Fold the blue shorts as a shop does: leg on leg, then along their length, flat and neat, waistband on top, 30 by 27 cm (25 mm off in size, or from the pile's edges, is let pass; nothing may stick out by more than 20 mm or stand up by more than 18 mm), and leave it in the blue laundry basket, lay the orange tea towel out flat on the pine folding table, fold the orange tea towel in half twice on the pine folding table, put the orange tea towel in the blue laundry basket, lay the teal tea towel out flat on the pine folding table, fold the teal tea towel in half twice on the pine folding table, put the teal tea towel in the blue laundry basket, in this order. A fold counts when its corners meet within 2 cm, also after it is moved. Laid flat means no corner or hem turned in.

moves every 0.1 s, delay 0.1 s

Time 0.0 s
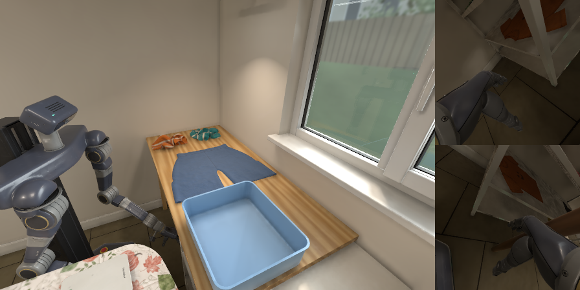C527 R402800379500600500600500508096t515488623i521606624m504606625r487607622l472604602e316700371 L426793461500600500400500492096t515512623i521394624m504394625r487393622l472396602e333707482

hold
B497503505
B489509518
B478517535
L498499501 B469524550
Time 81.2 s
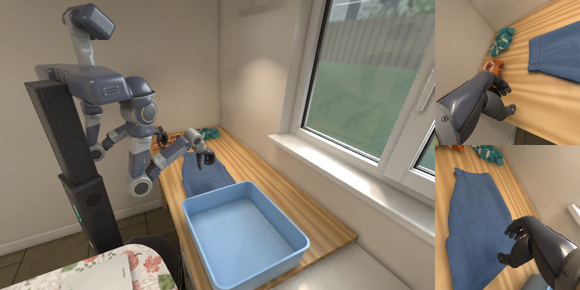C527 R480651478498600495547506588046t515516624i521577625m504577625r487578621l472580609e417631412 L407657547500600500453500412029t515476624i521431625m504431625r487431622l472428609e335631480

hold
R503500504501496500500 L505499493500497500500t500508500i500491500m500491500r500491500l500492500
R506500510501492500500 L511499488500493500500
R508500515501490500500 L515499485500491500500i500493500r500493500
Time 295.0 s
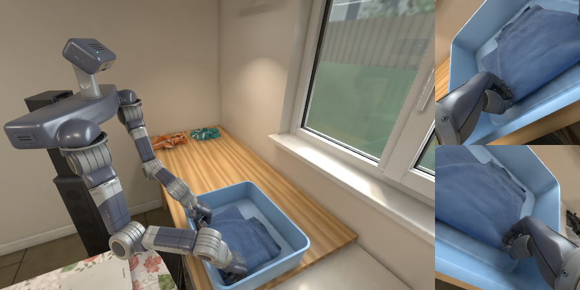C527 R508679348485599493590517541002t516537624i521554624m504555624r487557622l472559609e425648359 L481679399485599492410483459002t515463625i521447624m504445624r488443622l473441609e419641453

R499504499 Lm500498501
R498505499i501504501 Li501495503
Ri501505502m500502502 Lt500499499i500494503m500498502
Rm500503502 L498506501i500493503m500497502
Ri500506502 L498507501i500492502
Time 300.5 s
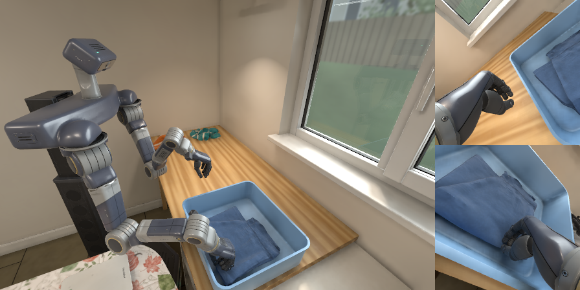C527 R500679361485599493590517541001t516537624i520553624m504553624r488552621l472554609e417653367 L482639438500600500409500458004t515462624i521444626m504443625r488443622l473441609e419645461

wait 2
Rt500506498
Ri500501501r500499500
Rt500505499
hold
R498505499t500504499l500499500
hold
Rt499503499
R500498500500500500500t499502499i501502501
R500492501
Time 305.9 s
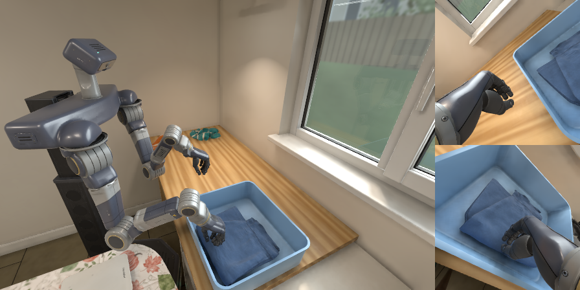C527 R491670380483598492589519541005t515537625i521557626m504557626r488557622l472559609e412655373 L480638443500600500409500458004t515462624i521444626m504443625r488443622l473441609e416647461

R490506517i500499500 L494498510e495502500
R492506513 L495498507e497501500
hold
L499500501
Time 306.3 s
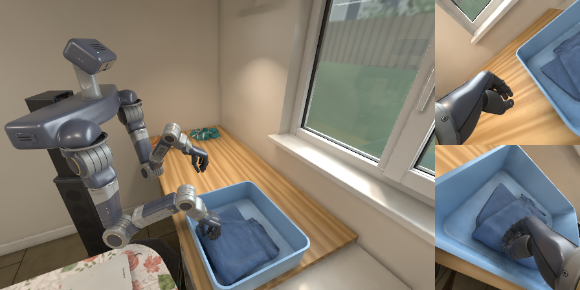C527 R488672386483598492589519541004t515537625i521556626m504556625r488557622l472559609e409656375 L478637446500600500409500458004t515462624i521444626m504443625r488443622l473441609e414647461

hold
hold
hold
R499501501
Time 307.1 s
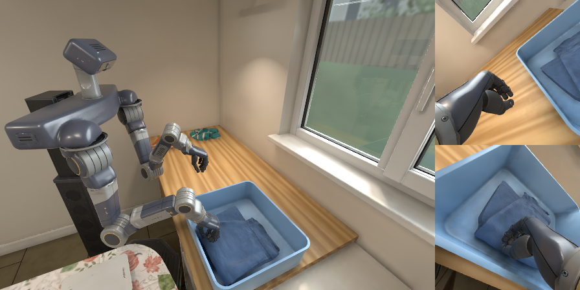C527 R486677386483598492589519541004t515537625i521556626m504556625r488557622l472559609e405657377 L478637446500600500409500458004t515462624i521444626m504443625r488443622l473441609e414647461

R496511500
R496508500
Ri500502500m500501501
Rr500501500
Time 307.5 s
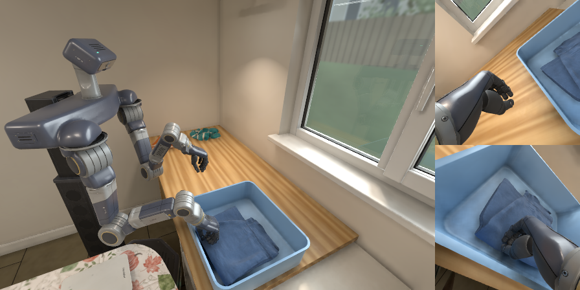C527 R486679386484598492590518541002t515537625i521554624m504555624r488556622l472559609e403657378 L478637447500600500409500458004t515462624i521444626m504443625r488443622l473441609e414647461

R497506500i500504501m500502502
Rm500503502
Ri500504502r499501500
R497505500i500505502m500504502
hold
Ri500505502m500504502r500501500
hold
Ri500506502m500505503
hold
Ri501506502
Ri501506502
Ri501507502
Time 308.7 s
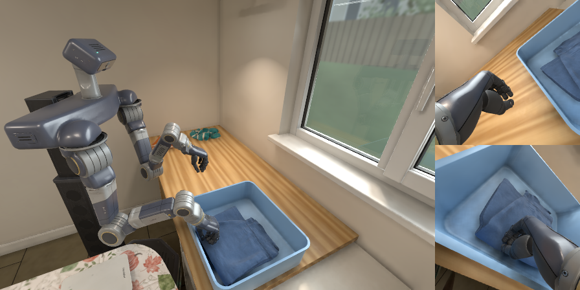C527 R486679386484598492590518541003t515537625i521555625m504555625r487557621l472559609e404657378 L478637447500600500409500458004t515462624i521444626m504443625r488443622l473441609e414647461

R500499500500500500500
R500495500500500501500m499505503
R500491500
R501487501499500501500m500503501r500499500
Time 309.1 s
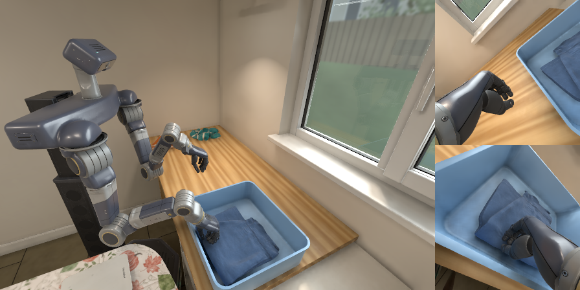C527 R487677385483598492589519541008t515537625i522560627m504559627r487557621l472559609e405657377 L478637446500600500409500458004t515462624i521444626m504443625r488443622l473441609e414648461

R502484501i499500500m500501500
R504484500500500499500i499496499m500497498
R505485497501500499500i500495499m500496498
R507486494501500499500i500496499
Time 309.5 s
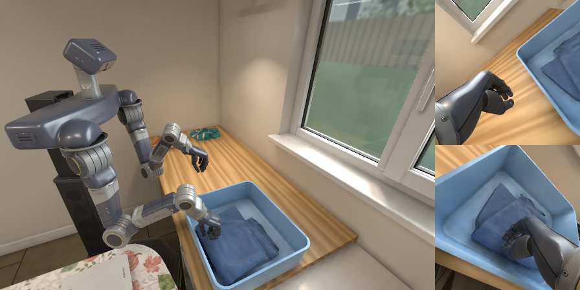C527 R488670385483598492589518541006t515537625i521558626m504558626r487556621l472559609e410656374 L478637446500600500409500458004t515462624i521444626m504443625r488443622l473441609e414647461

R508487492501500499500
R508488490501500498500
R508489490
R505493494
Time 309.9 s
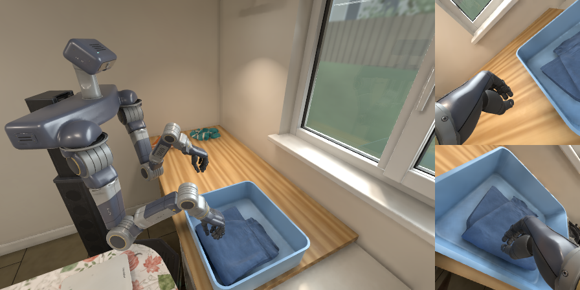C527 R493665381486599493590516541004t515537625i521556626m504557626r487556621l472559609e415654371 L478637446500600500409500458004t515462624i521444626m504443625r488443622l473441609e414647461

hold
hold
R499499500
R504497493500500499500
R509494485
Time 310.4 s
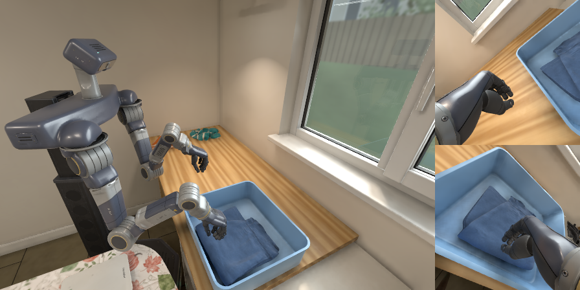C527 R493664380486599493590516541004t515537625i521556626m504557626r487556621l472559609e417654370 L478637446500600500409500458004t515462624i521444626m504443625r488443622l473441609e414647461

R511492481501500498500
R511492481
R511492482501500498500
R511492482
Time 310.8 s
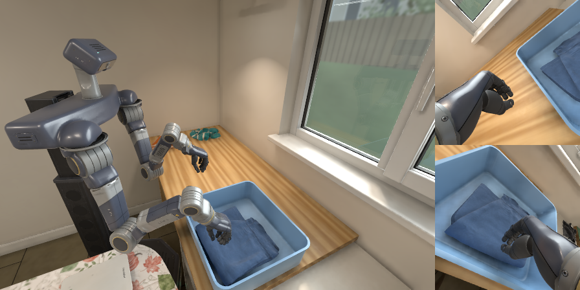C527 R499661371488599495590513541004t515537625i521556626m504557626r487556621l472559609e421651366 L478637446500600500409500458004t515462624i521444626m504443625r488443622l473441609e414647461

R511492482500500498500
R510493483500500498500
R505495490
R501498497
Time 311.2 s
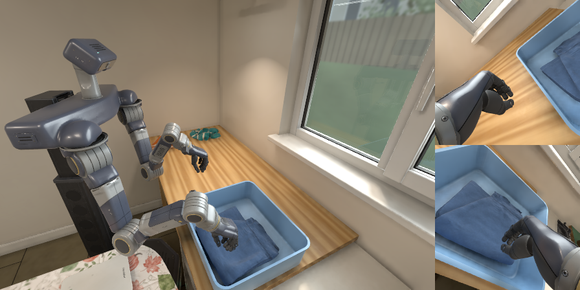C527 R503658363490599495590511541004t515537625i521556626m504557626r487556621l472559609e425649363 L478637446500600500409500458004t515462624i521444626m504443625r488443622l473441609e414648461

hold
R499499501
R500499503
R508500509501500498500
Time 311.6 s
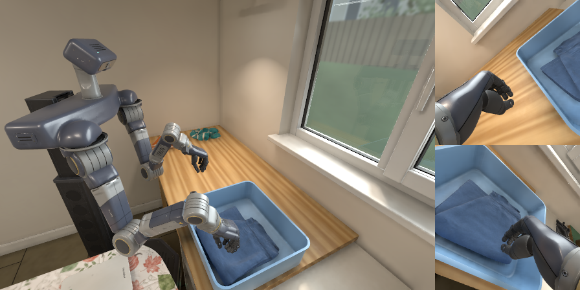C527 R504658363490599495590511541004t515537625i521556626m504557626r487556621l472559609e425649363 L478637446500600500409500458004t515462624i521444626m504443625r488443622l473441609e414648461

R517501516502500495500
R521502519503500494500
R521503519503500494500
R521503519503500494500
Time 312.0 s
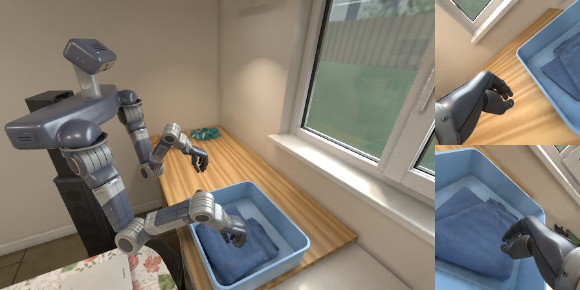C527 R513660370498600499591502542004t515537625i521556626m504557626r487556621l472559609e427649365 L478637446500600500409500458004t515462624i521444626m504443625r488443622l473441609e414648461

R521504519502500495500
R521505519502500495500
R520506519502500495500
R520506519502500495500
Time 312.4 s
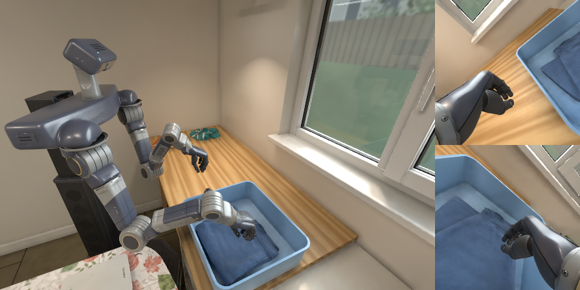C527 R523662378505600502591494542004t515537625i521556626m504557626r487556621l472559609e430648367 L478637446500600500409500458004t515462624i521444626m504443625r488443622l473441609e414648461

R520507519502500495500
R520508518502500495500
R520509517502500495500
R520510517502500496500
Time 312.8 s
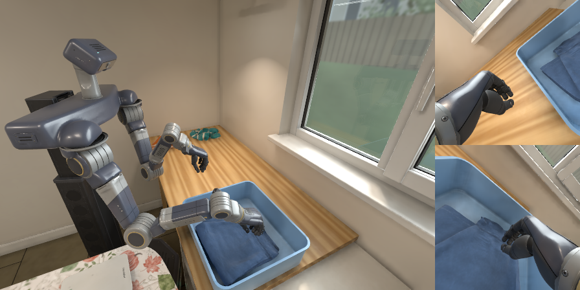C527 R533666386512599505590487541004t515537625i521556626m504557626r487556621l472559609e433647369 L478637446500600500409500458004t515462624i521444626m504443625r488443622l473441609e414648461

R519512516502500496500
R518515515501500496500
R516515513501501497500
R509509508
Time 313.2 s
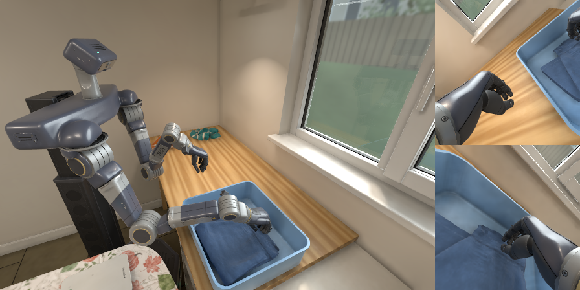C527 R542673392516598507589482541004t515537625i521556626m504557626r487556621l472559609e436645371 L478637446500600500409500458004t515462624i521444626m504443625r488443622l473441609e414648461

R503502502500500499500
R499499501
hold
R499500501
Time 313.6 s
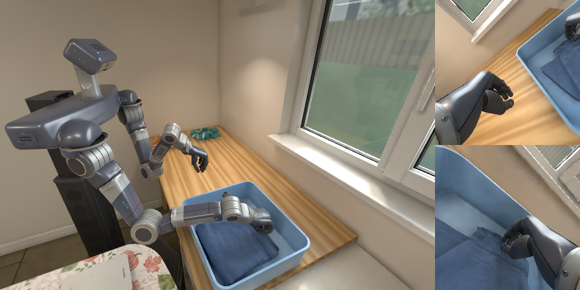C527 R543673393517598507589481541004t515537625i521556626m504557626r487556621l472559609e437645371 L478637446500600500409500458004t515462624i521444626m504443625r488443622l473441609e414648461

R500505501
R500510501
R500512501
R501511501
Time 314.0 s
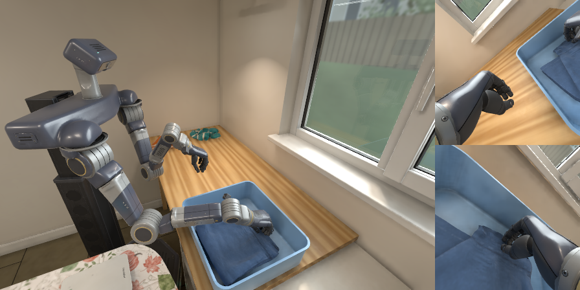C527 R543677393517598507589481541004t515537625i521556626m504557626r487556621l472559609e436646372 L478637446500600500409500458004t515462624i521444626m504443625r488443622l473441609e414648461

R500508501
R499504501
R499504501
R499503501t500499500
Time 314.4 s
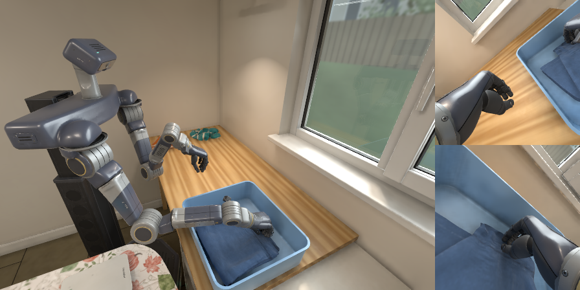C527 R544679393517598507589481541003t515539624i521556626m504557626r487556621l472559609e437645372 L478637446500600500409500458004t515462624i521444626m504443625r488443622l473441609e414647461

Rt500498500
hold
R499503501
Rt500498501
hold
Rt500497501
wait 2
R499503501
R502503502
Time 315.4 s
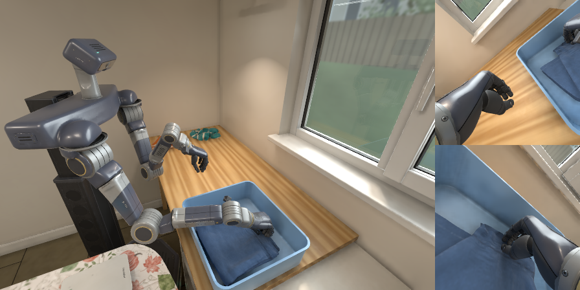C527 R544679393517598507589481541004t515538624i521556626m504556626r487556621l472559609e437645372 L478637446500600500409500458004t515462624i521444626m504443625r488443622l473441609e414648461

R504503503
R504503503
R504503504
R504503504
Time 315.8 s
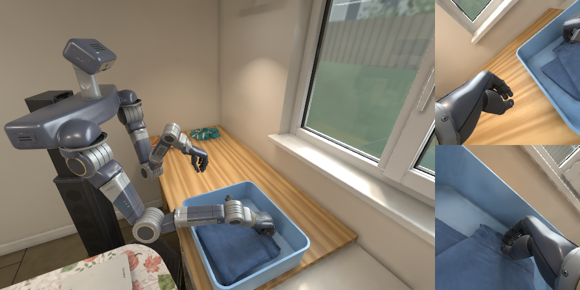C527 R546679394517598507589481541006t515536625i521556626m504556626r487556621l472559609e439644372 L478637446500600500409500458004t515462624i521444626m504443625r488443622l473441609e414647461

R504502504
R505502504
R505503503t501500500
R504503503t501501500
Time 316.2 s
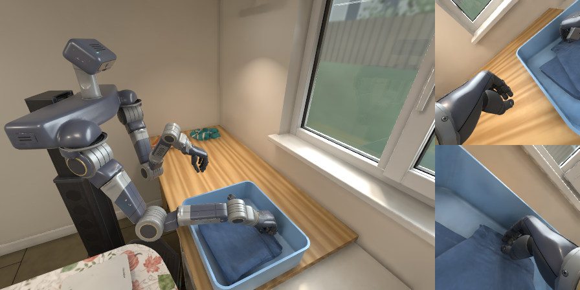C527 R549679395517598507589481541006t515536625i521556626m504556626r487556621l472559609e441642372 L478637446500600500409500458004t515462624i521444626m504443625r488443622l473441609e414648461

R504502503
R505502504t501501500
R505502504t501502500
R504502504
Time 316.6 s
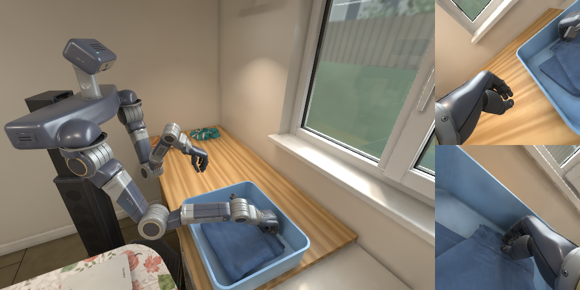C527 R551679397517598507589481541006t515536625i521556626m504556626r487556621l472559609e444641373 L478637446500600500409500458004t515462624i521444626m504443625r488443622l473441609e414648461

R503502503
hold
hold
hold
R496487499
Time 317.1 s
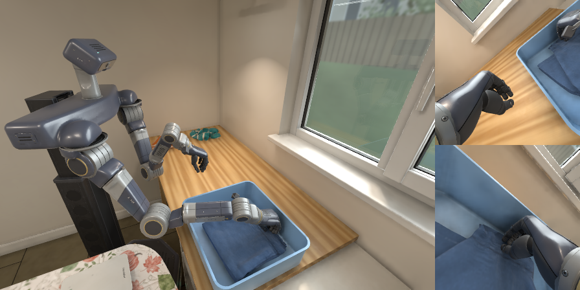C527 R552679397517598507589481541005t515537625i521556626m504556626r487556621l472559609e445640373 L478637446500600500409500458004t515462624i521444626m504443625r488443622l473441609e414648461

R492474496
R489469490499500502500
R487471485498500504500t499500500
R485476481498500504500
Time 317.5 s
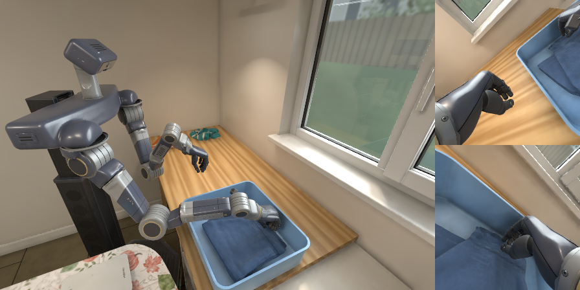C527 R549669394515599506590484541004t516538625i521556626m504556626r487556621l472559609e444640371 L478637447500600500409500458004t515462624i521444626m504443625r488443622l473441609e414648461

R483482479498500505500
R480486477498500505500
R478489477498500504500
R476492477498500504500
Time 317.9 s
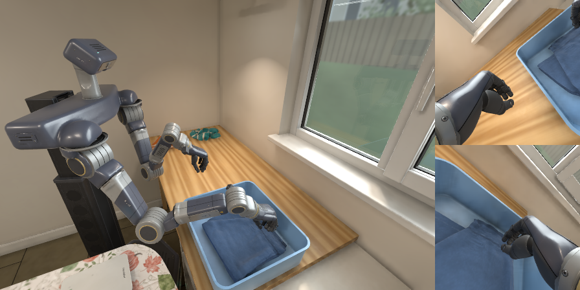C527 R541661384508600504591491541004t515538625i521556626m504556626r487556621l472559609e441641367 L478637446500600500409500458004t515462624i521444626m504443625r488443622l473441609e414648461

R475492477498500505500
R474494477498500505500
R474496477498500504500
R475497477497500505500
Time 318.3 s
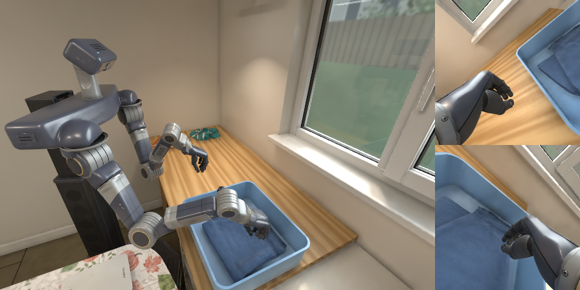C527 R531659375503600501591497541004t515538625i521556626m504556626r487556621l472559609e438643364 L478637446500600500409500458004t515462624i521444626m504443625r488443622l473441609e414648461

R475499478497500506500
R474499479497500506500
R475499481498500505500
R485499488499500503500
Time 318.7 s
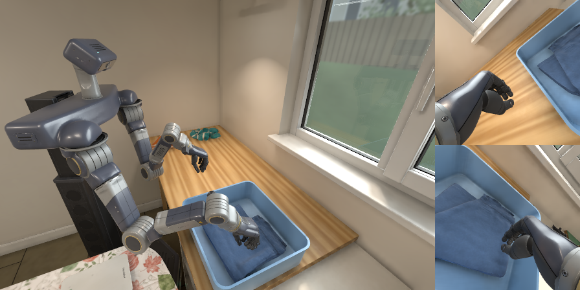C527 R518658364494600497591507541004t515538625i521556626m504556626r487556621l472559609e433645361 L478637446500600500409500458004t515462624i521444626m504443625r488443622l473441609e414648461

R495499497
R499499501
hold
R498499502
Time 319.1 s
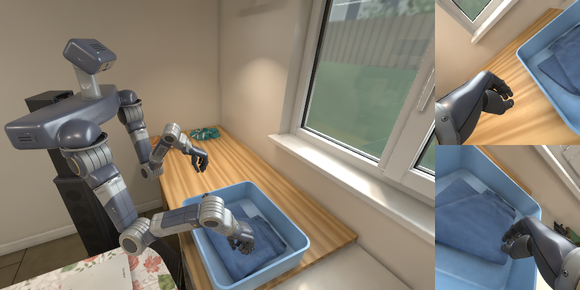C527 R516659362492600497591508541004t515538625i521556626m504556626r487556621l472559609e433645361 L478637446500600500409500458004t515462624i521444626m504443625r488443622l473441609e414648461

R493500509
R488500517499500501500
R486500521
R485501522
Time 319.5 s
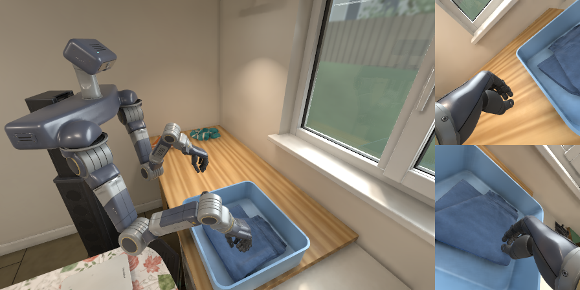C527 R513659365492600496591509541004t515538625i521556626m504556626r487556621l472559609e431646362 L478637446500600500409500458004t515462624i521444626m504443625r488443622l473441609e414648461

R485501521
R486501520
R486501521
R486501520500499501500
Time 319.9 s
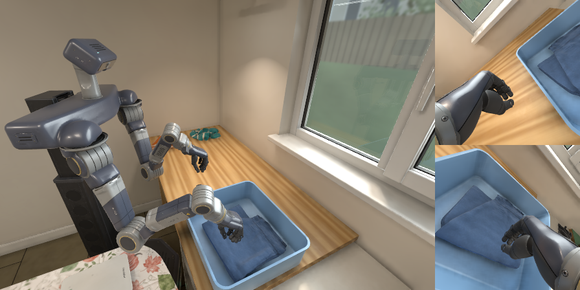C527 R507660375491600496591510541004t515538625i521556626m504556626r487556621l472559609e425650367 L478637446500600500409500458004t515462624i521444626m504443625r488443622l473441609e414648461

R491500512
R497499504
hold
hold
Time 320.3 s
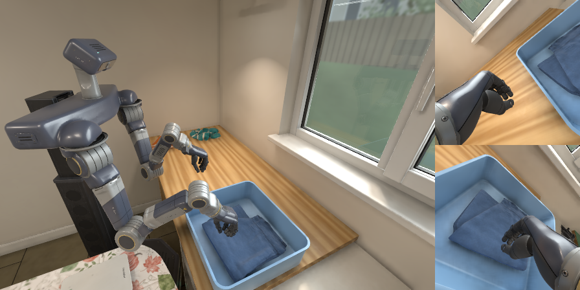C527 R504660380491599496590510542004t515538625i521556626m504556626r487556621l472559609e424651368 L478637446500600500409500458004t515462624i521444626m504443625r488443622l473441609e414647461

R498505496
R498510491499500501500
R498513489
R498513490
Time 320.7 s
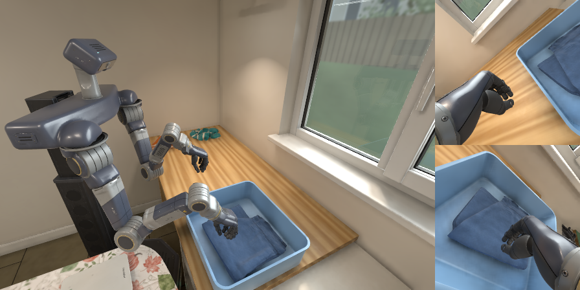C527 R504663377490599495590512542004t515538625i521556626m504556626r487556621l472559609e423652368 L478637446500600500409500458004t515462624i521444626m504443625r488443622l473441609e414647461

R498514492
R498514493
R497514494
R498513495
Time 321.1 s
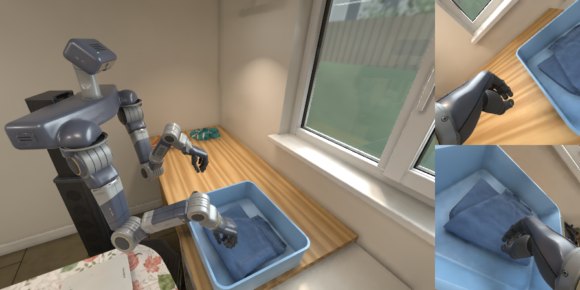C527 R503670373489599495590512542004t515538625i521556626m504556626r487556621l472559609e419653369 L478637446500600500409500458004t515462624i521444626m504443625r488443622l473441609e414648461

R499508498
hold
hold
R499499501
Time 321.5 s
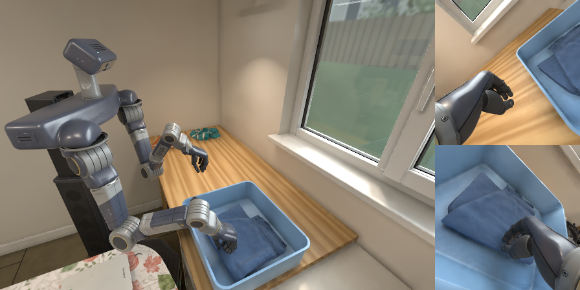C527 R503673372489599495590512542004t515538625i521556626m504556626r487556621l472559609e418653370 L478637446500600500409500458004t515462624i521444626m504443625r488443622l473441609e414648461

R499500501
R498505500
R498510500
R498513500
R498513500
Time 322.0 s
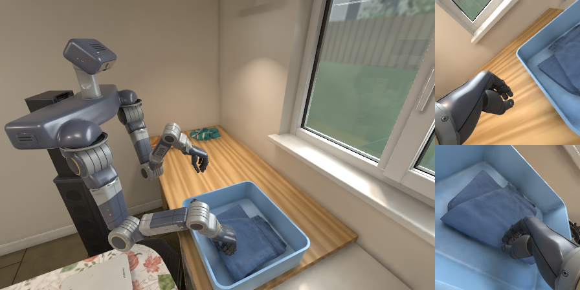C527 R502677372489599495590512542004t515538625i521556626m504556626r487556621l472559609e416654371 L478637446500600500409500458004t515462624i521444626m504443625r488443622l473441609e414648461

R498509500
R498505501
R499504501500501501500
hold
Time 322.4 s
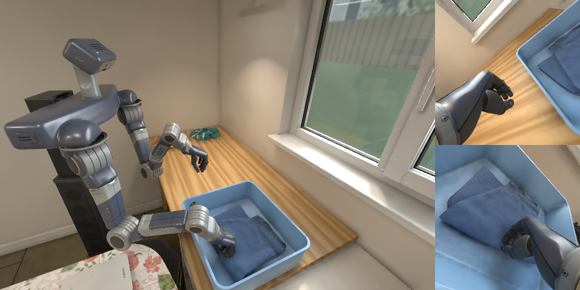C527 R502679372490599495590512541004t515537625i521555625m504555625r487556621l472559609e415654371 L478637447500600500409500458004t515462624i521444626m504443625r488443622l473441609e414647461

Rt501501499i500502500
Rm500503501
Ri501503501
hold
Ri501503501
Rm500503502
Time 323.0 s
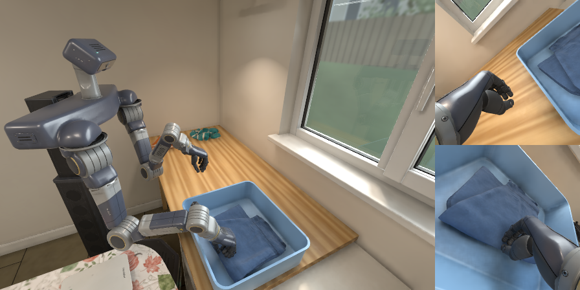C527 R502679372489599495591512541004t515537624i521556625m504556625r487556621l472559609e416654371 L478637446500600500409500458004t515462624i521444626m504443625r488443622l473441609e414648461

Ri500504501m500504502
Rt500502500
R498504501
Rm500504502
hold
R496503500
R494503499500499501500t500501500i500504502
R493504498m500504502
R492503498499500502500
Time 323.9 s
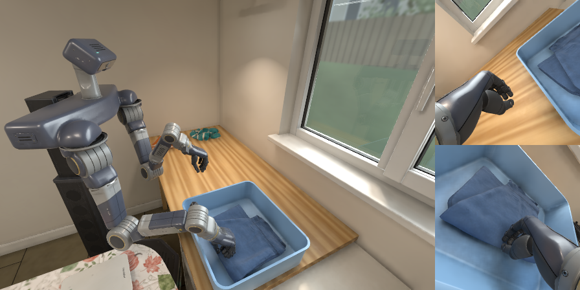C527 R501678371490599495590512541004t515539624i521558626m504557625r487556621l472559609e415654372 L478637447500600500409500458004t515462624i521444626m504443625r488443622l473441609e414647461

R491504497t500499500i500501500
R491504497m500500501
R491503497500500502500i500499499
R492503498i500498499m500499500
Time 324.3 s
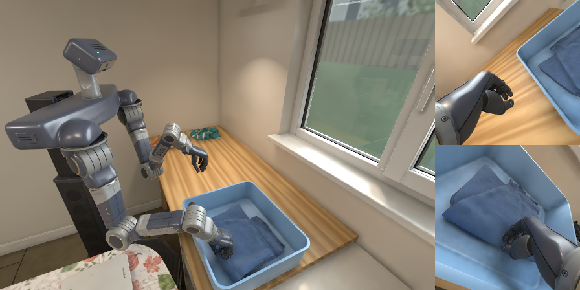C527 R499678370489599494590513541006t515538624i521559626m504559626r487556621l472559609e413655372 L478637447500600500409500458004t515462624i521444626m504443625r488443622l473441609e414648461

R492503498500500502500
R491503498499500502500i500498500m500499500
R491503497499500502500
R492502498
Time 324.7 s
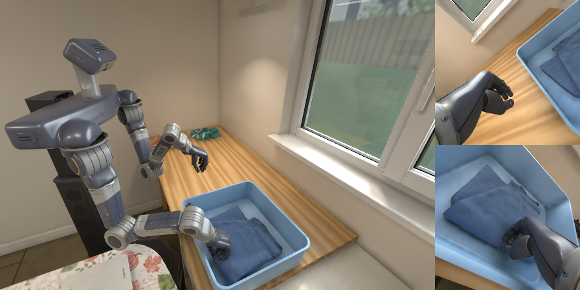C527 R497678369488599494590514541005t515538624i521558626m504557626r487556621l472559609e412655372 L478637447500600500409500458004t515462624i521444626m504443625r488443622l473441609e414648461

Ri500499500m499500500
R497503499
hold
hold
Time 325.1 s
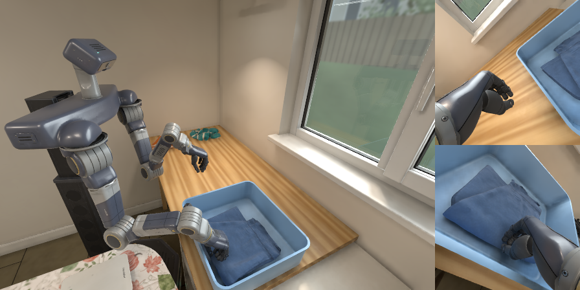C527 R495679368487599493590515541004t515538624i521556626m504556625r487556621l472559609e411655373 L478637447500600500409500458004t515462624i521444626m504443625r488443622l473441609e414647461

R499490501i500500499 L500500498t500505500i500496500m500496500r500496500l500496500
R502477501 L501500496t500513500i500487500m500488500r500489500l500489500e498498494
R507475502501499499500 L503500494t500521500i500484500m500480500r500484500l500485501e497497491
R512480503502498497500m501500500 L505501492500501500500t500525500i500480500m500477500r500481500l500477500e499497492
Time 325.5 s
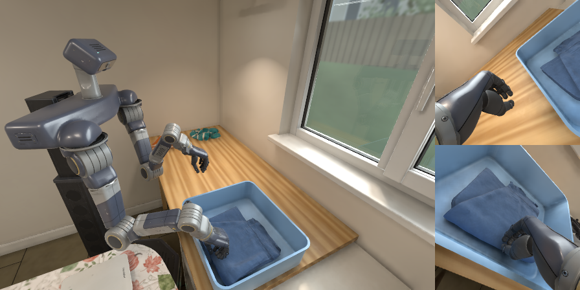C527 R496673369486599493590515541004t515538624i521556625m503556626r487556621l472559609e416654370 L479637445500600500409500458019t515470624i521436626m504436625r488436622l472434609e414647458

R518484505502497496500i500500501 L507502490500502500500t500522500i500478500m500484501r500478500l499478499e501497494
R524486507502497495500 L509503488m500486500l500485498
R529488509503497495500 L511504487500501500500r500490500
R531490510503497495500 L512505485500502499500l501497499
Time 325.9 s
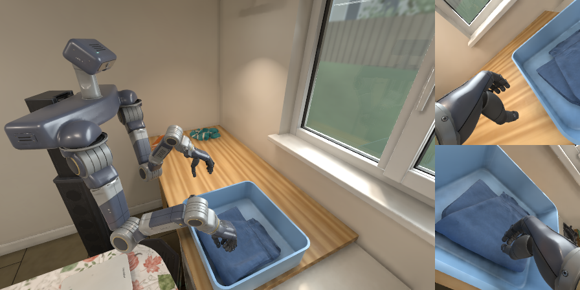C527 R504667370492600496589509545004t515538624i521556626m504556626r487556621l472559609e421652368 L482638441499600500408500460064t514493625i521414626m504416626r488414622l472411609e414646456

R531492509502497495500 L513505485500502499500
R529495510502497495500 L513506484499502500500l500499500
R529498511503497495500 L515507484499502500500
R529500512503497495500 L517508483
